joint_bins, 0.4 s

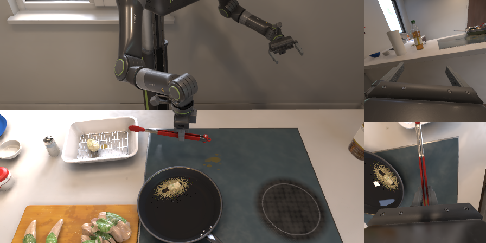R joints 32 36 76 34 -111 -41, 555 -442 113, -3 -1 -100, -65 76 1, 13. L joints -2 28 83 -58 40 -115, 544 305 77, 81 -59 -7, -58 -76 -30, 110. Torso joints 875. Camera 1017 -910 844, -49 50 -71, 71 70 0

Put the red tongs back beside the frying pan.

140 91 125 107 134 84 22 128 128 128 128 128 128 255 128
